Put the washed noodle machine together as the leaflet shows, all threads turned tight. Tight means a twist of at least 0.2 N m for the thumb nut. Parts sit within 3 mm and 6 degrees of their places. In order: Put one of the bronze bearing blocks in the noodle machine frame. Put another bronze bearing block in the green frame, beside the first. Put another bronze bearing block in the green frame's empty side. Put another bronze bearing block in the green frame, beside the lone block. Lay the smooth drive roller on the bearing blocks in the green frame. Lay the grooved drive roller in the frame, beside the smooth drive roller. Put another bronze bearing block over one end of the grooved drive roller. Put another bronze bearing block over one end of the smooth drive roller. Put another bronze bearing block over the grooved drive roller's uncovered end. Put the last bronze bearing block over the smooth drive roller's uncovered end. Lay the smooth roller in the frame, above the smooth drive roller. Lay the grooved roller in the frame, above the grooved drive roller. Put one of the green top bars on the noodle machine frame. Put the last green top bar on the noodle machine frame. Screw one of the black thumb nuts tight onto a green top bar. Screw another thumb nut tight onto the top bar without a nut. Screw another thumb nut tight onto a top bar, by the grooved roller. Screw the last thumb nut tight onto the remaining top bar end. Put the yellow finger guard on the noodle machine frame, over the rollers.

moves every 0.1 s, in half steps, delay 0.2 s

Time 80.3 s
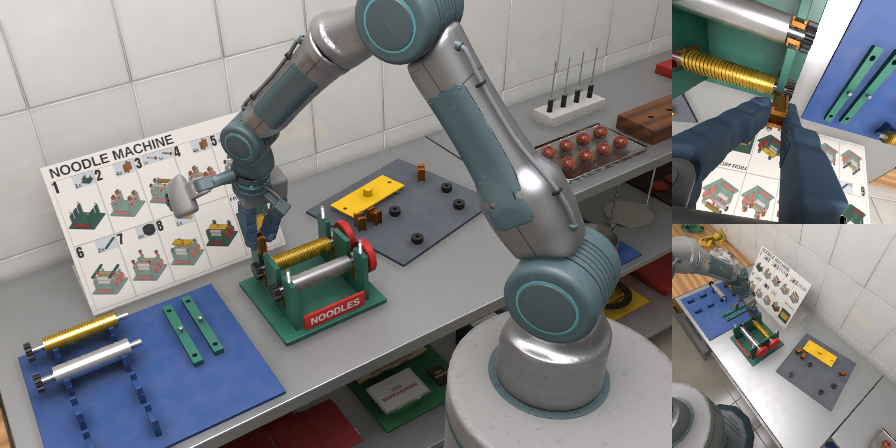C535 R450702522489598518414500449017e519577470

R504498501
R505498503
hold
hold
hold
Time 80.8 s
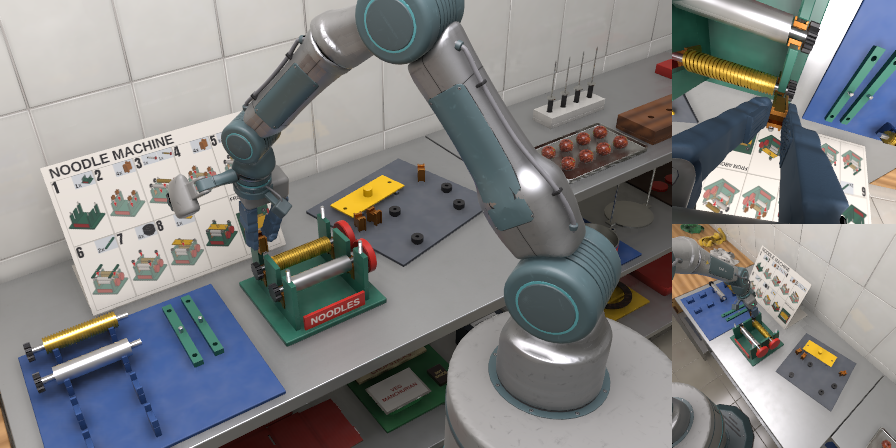C535 R451702522489598518414500449017e519577470

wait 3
R505498497498500500500
R507500496
R507502496
R504504497
R502506500
